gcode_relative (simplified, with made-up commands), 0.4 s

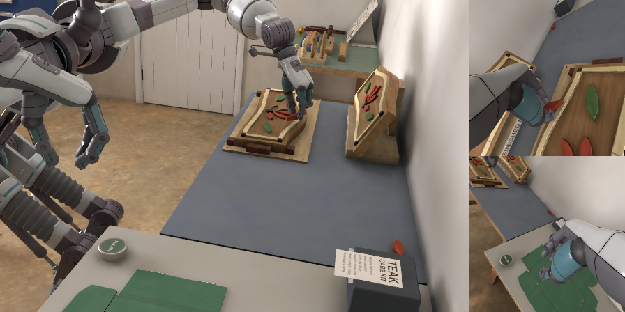R 401 -641 273, 0 1 -100, 94 35 0, 23, tips 21 36 154, 34 79 155, 9 80 155. L 770 154 86, 12 7 -99, -65 76 -2, 6, tips 22 -39 154, 24 -76 155, 9 -54 83. Camera 721 -1272 609, -9 89 -44, 99 13 6

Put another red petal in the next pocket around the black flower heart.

T2 G91 G1 X-27.7 Y98.6 Z-1.7 A1.3 B-1.4 C-2.6 S0.0
